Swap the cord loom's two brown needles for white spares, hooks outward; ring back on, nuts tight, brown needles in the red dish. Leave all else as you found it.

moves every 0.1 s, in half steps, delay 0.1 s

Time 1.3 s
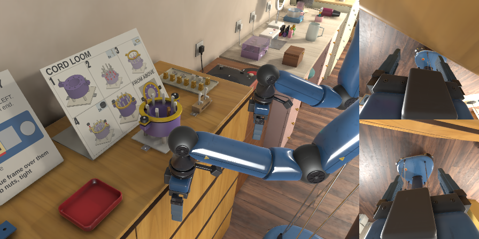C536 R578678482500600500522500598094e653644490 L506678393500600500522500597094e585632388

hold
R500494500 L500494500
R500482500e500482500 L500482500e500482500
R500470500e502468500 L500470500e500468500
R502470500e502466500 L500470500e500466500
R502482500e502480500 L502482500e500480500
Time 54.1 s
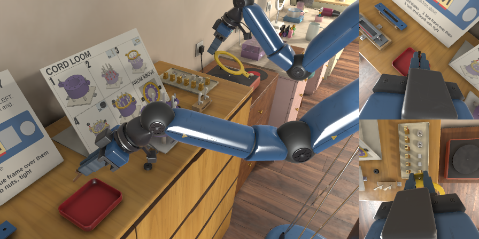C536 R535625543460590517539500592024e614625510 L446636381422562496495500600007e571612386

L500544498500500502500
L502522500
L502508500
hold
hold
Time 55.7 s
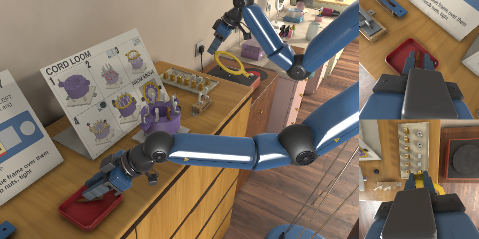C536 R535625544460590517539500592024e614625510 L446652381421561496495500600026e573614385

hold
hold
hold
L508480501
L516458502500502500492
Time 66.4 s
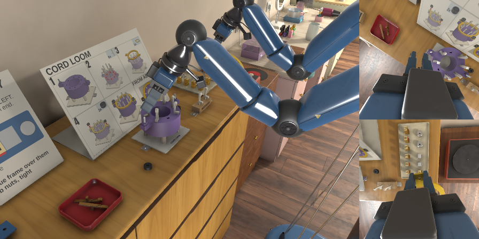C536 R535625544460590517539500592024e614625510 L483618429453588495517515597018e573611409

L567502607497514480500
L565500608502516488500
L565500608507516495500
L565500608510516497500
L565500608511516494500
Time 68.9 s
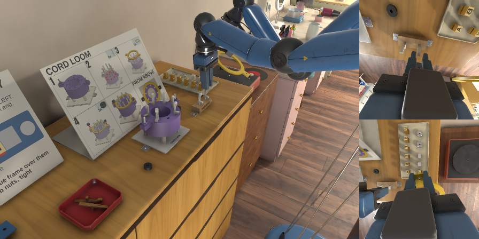C536 R535625544460590517539500592024e614625510 L529644502509599494553500585018e578586447

L498530500
L500518500
hold
hold
L502500500500500500482
hold
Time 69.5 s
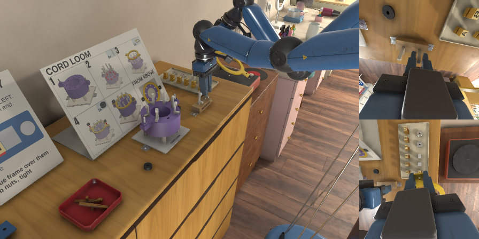C536 R535625544460590517539500592024e614625510 L529649502509599494553500585018e578586447

hold
hold
hold
hold
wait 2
L500484500
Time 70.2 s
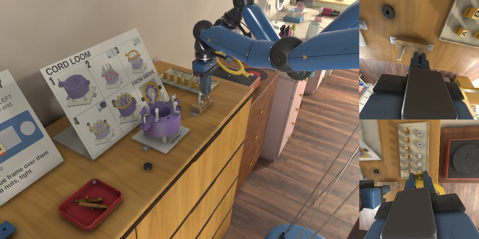C536 R535625544460590517539500592024e614625510 L529649502509599494553500585007e578586447

L500470500
L502464500502500502500
L500460500507502505500
L496444499512506510500
L489424496517510516500
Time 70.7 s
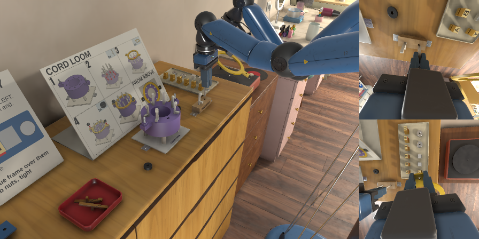C536 R535625544460590517539500592024e614625510 L529640502506600498554499584007e579589446

L480406489519524521500
L471396482520538527500
L462410473515550530500
L455432466507560531500
L452458461496566525500
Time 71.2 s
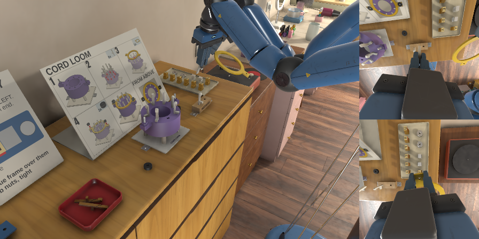C536 R535625544460590517539500592024e614625510 L521616497485598516579502562007e580597440

L449478457487568520500
L451490457482570515500
L453498456477572511500
L453500454477572509500
L455500454477570507500
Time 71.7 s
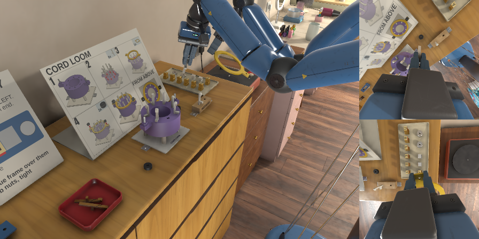C536 R535625544460590517539500592024e614625510 L508612486481597514598519498007e574595435

L455500454476570504500
L455498456478572499500
L457498456479572495500
L457500454481572493500
L457500454483574494500
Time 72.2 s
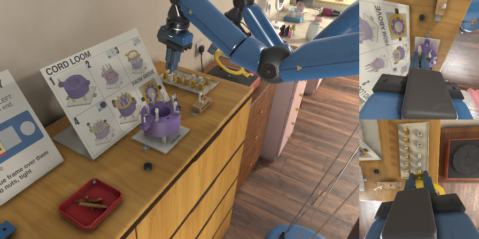C536 R535625544460590517539500592024e614625510 L495612473488599504574512433007e565586432

L455498456488574498500
L453498456492574503500
L453498456495574507500
L453506458495572507500
L458514462493564507500
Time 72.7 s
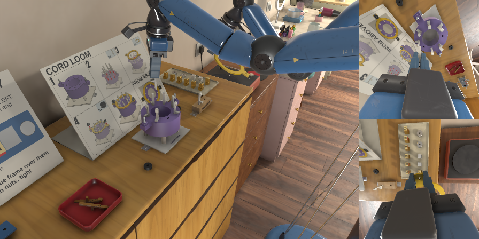C536 R535625544460590517539500592024e614625510 L482612461489599502513503401007e558577426

L472528476495544507500
L486538488499524504500
L495538497
L500534498500502500500
L500530500
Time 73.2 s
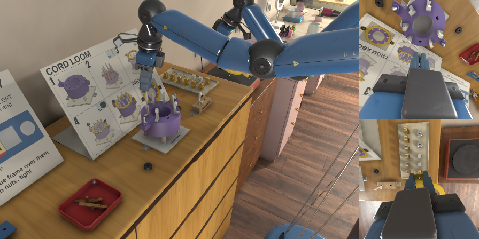C536 R535625544460590517539500592024e614625510 L477621456486599503484500401007e556578422

L500526500
L500516500
hold
hold
L502498500
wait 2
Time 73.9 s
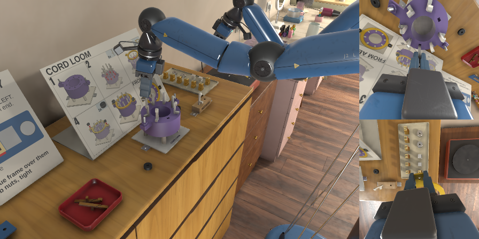C536 R535625544460590517539500592024e614625510 L477626456486599503484500401007e556580422

hold
L502502498
L502504498500502500500
L500508500
L500508500
L500508500
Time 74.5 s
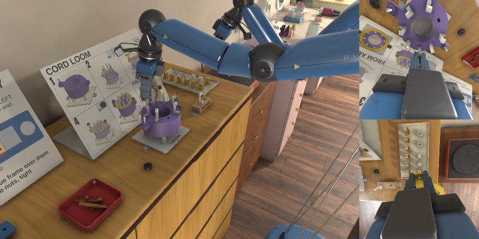C536 R535625544460590517539500592024e614625510 L477627456487599503483500402007e557580422

L500510500
L500510500
L502510500
L502510500
L500510500
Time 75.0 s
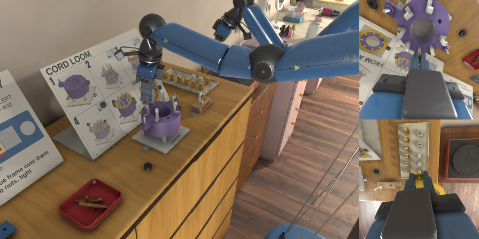C536 R535625544460590517539500592024e614625510 L477630456487599503483500402007e557581422

L500510500
L500510500
L502510500
L500510500
L500510500
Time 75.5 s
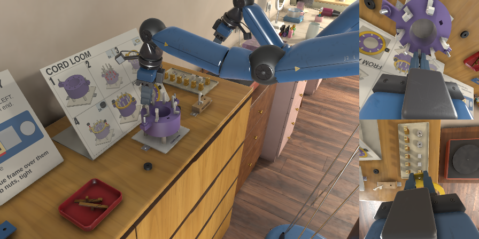C536 R535625544460590517539500592024e614625510 L477633456487599503483500402007e557582421

L500510500
hold
hold
L502500500500500500511
hold
L500500500
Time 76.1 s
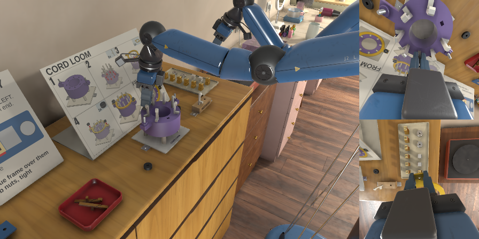C536 R535625544460590517539500592024e614625510 L477635456487599503483500402007e557582421

hold
L500496500
L502478500
L506458499500496502500
L513452506504484501500
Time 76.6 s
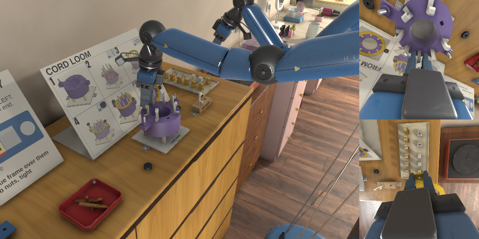C536 R535625544460590517539500592024e614625510 L477633456487599503483500402018e557582421

L522458515506470501500
L530472524510450501500
L539490533516432502500
L544500536518424501500
L546500536518424499500
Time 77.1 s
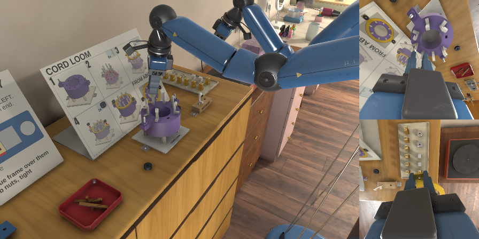C536 R535625544460590517539500592024e614625510 L483624461483598506520509402018e562589423

L543498534520426499500
L544500536522426499500
L544500536522424497500
L544500536522426497500
L544500536524426496500
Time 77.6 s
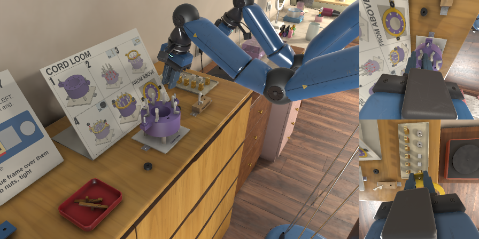C536 R535625544460590517539500592024e614625510 L495624471478597511579524443018e571599426

L544500536523426494500
L543498534525426494500
L543498534525426494500
L543500534525428492500
L544500536527428492500
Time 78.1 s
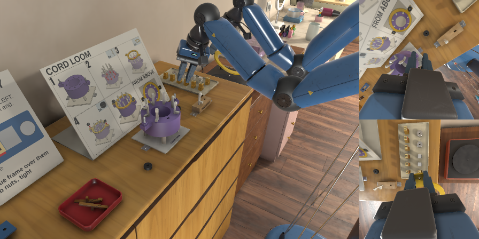C536 R535625544460590517539500592024e614625510 L507624481472595515596526514018e579606429

L544506536529428492500
L542514534529430492500
L537538529525438492500
L530560524521450493500
L520560515516468496500
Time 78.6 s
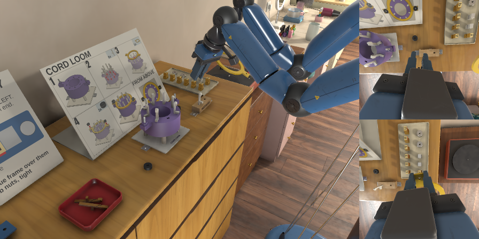C536 R535625544460590517539500592024e614625510 L519628490467592520567508574018e588612430

L511546508508482497500
L505536503504492497500
L502528502502498500500
L502516500
L500504500
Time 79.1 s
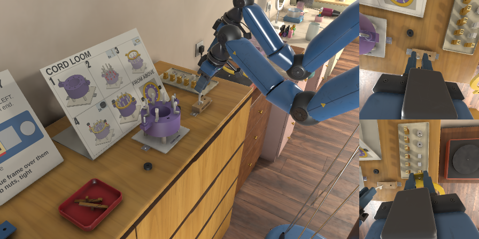C536 R535625544460590517539500592024e614625510 L522641493466592521553500585018e593617428

hold
hold
hold
L500514500
L500530500
L502536498
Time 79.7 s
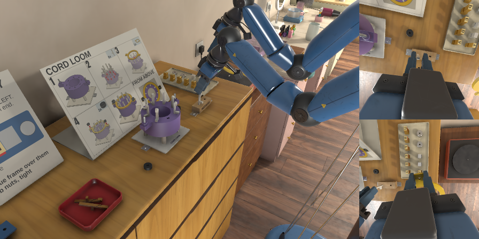C536 R535625544460590517539500592024e614625510 L521643493466592521553500585018e594618427

L502532498
L502518500
hold
hold
L500500500500500500482
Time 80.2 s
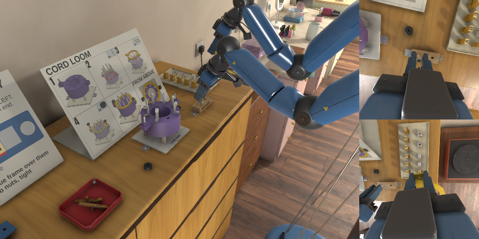C536 R535625544460590517539500592024e614625510 L522649493466592521553500585018e595619426

hold
hold
hold
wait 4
L502484498
L502470498
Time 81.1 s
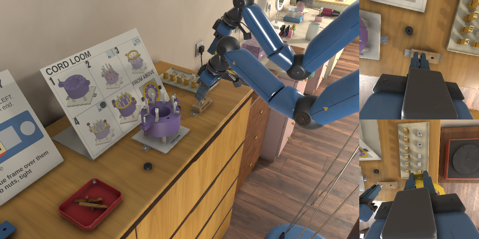C536 R535625544460590517539500592024e614625510 L521649493466592521553500585007e595619426

L502462500
L502456498
L501440494
L497422490500502500500
L489402481500506498500
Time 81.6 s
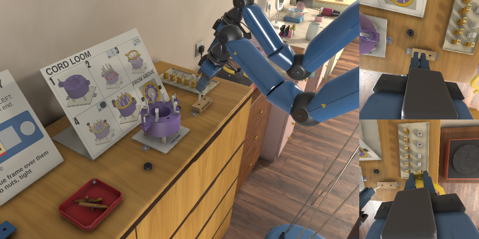C536 R535625544460590517539500592024e614625510 L522638492466592521553500585007e593617428

L481396466500508498500
L467408444500512500500
L456430424500518502500
L446460407501522504500
L440486398501524504500
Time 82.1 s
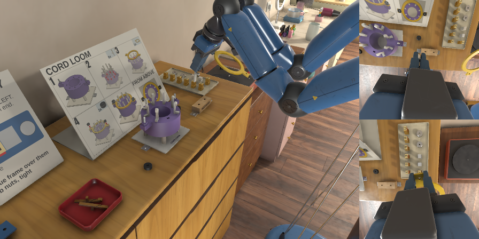C536 R535625544460590517539500592024e614625510 L515613480468591525562500579007e582610427

L440498394498524502500
L440500396498524502500
L446506407498522502500
L456516422498518500500
L472528450497512496500
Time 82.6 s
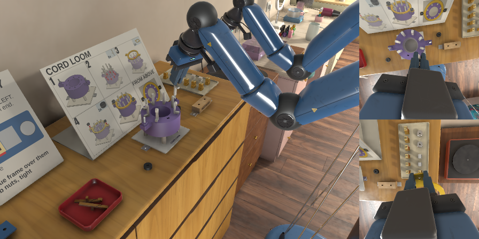C536 R535625543460590517539500592024e614625510 L499612452473591532578502562007e572609411

L488538475495506495500
L499538492495502495500
L502534500
L502530500
L502528500
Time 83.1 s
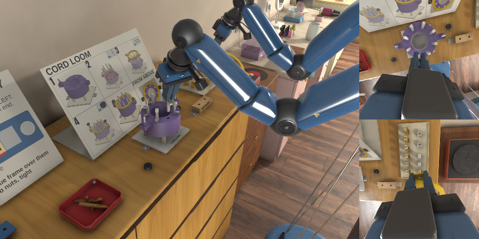C536 R535625544460590517539500592024e614625510 L495621445478593531582500557007e572610407

L500518500
hold
hold
L502498500
hold
hold
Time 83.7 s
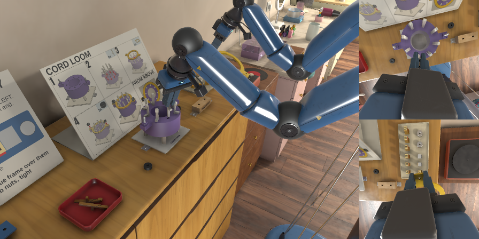C536 R535625544460590517539500592024e614625510 L495625445478593531582500557007e573612406

hold
L500502498
L500504500
L502506500
L502508500
L500510500
L500512500
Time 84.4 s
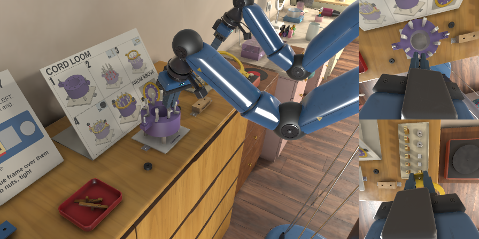C536 R535625544460590517539500592024e614625510 L495627445478593531582500557007e574613406

L500516500
L500520500500500498500
L498502500
hold
hold
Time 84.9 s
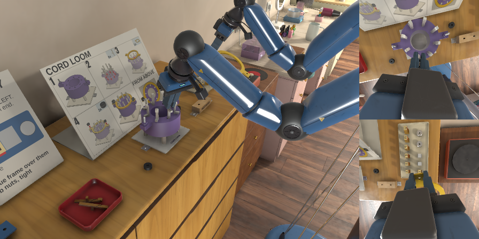C536 R536625544459590517539500592024e614625510 L495627445478592531582501557007e574613406

hold
L502500500
hold
hold
L502504500
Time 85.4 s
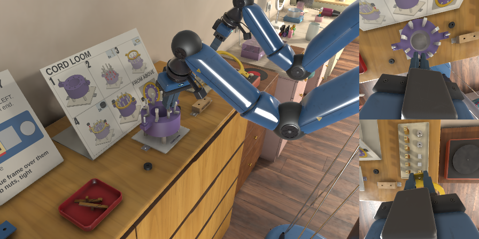C536 R535625544460590517539500592024e614625510 L495627445478593531582500557007e574612406

L502508498
L502508498
L502506498
L502502498
L502502498
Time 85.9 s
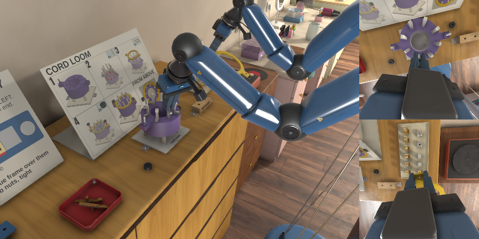C536 R535625544460590517539500592024e614625510 L495629445478593531582500557007e574613406

L502504498
L502506498
L502508498
L502508498
L502506498
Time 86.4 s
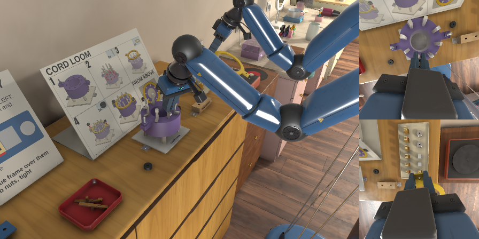C536 R535625544460590517539500592024e614625510 L495630445478593531582500557007e575614406

L502504498
L502504498
L502506498
L502508498
L502508498
